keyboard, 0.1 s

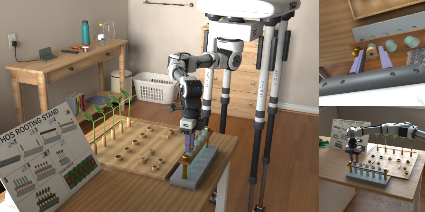R 123 637 1270, 0 100 -1, 38 1 93, 34. Base. Camera 775, 1 35 94, 100 -2 0

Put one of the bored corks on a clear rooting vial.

> r2 z2
